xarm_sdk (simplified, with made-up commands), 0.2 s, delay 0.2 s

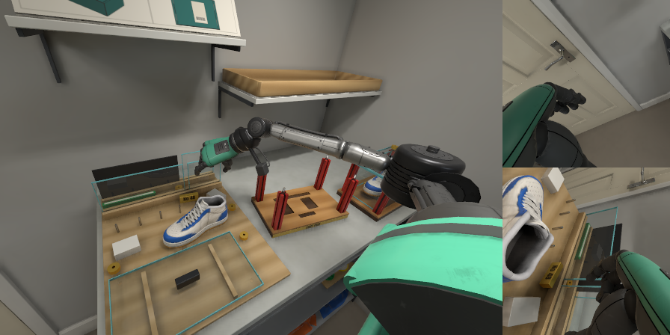R 595 -352 136, 52 -17 -84, 34 94 2, 49, tips 15 3 124, 15 90 126, 6 43 74, -10 40 66, -21 39 60. L 444 286 371, 0 1 -100, -100 0 0, 96, tips 15 12 123, 21 -106 124, 4 -106 125, -13 -107 122, -28 -104 102. Base. Head -42 26. Camera 128 -61 491, 61 -60 -52, -66 -75 9
right.set_servo_cartesian([595.1, -352.0, 135.6, 178.9, 32.9, 159.7])
right.set_gripper_position(432)
right.move_thumb(14.9, 2.9, 124.5)
right.move_index(14.7, 89.9, 125.8)
right.move_middle(6.4, 43.3, 74.4)
right.move_ring(-9.7, 40.0, 66.0)
right.move_little(-21.3, 38.8, 59.6)
left.set_servo_cartesian([444.3, 285.5, 370.7, 180.0, 0.4, -89.9])
left.set_gripper_position(850)
left.move_thumb(15.1, 12.0, 123.1)
left.move_index(21.1, -105.7, 124.2)
left.move_middle(4.0, -106.2, 125.3)
left.move_ring(-12.5, -106.9, 121.5)
left.move_little(-28.1, -104.4, 102.2)
base.move(0.0, 0.0, 0.0)
head.move(-41.7, 25.9)

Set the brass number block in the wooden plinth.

right.set_servo_cartesian([638.2, -298.4, 85.2, 178.9, 29.0, 159.5])
right.set_gripper_position(433)
right.move_index(14.8, 90.1, 125.8)
right.move_middle(6.4, 44.1, 73.7)
right.move_ring(-9.8, 40.1, 65.7)
right.move_little(-20.6, 39.0, 59.0)
left.set_servo_cartesian([444.6, 285.5, 370.6, 180.0, 0.3, -89.9])
